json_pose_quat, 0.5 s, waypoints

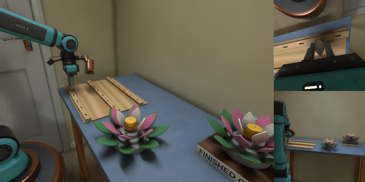R 426 65 49, -4 0 -100, 8 100 0, 31. Camera 204 -792 406, 56 71 -42, 79 -61 2
{"arm": {"position": [0.426, 0.065, 0.049], "rotation": [0.019, -0.041, -0.999, -0.001], "gripper": 0.031}}

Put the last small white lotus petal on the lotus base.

{"arm": {"position": [0.426, 0.007, 0.121], "rotation": [0.007, -0.138, -0.990, -0.005], "gripper": 0.029}}
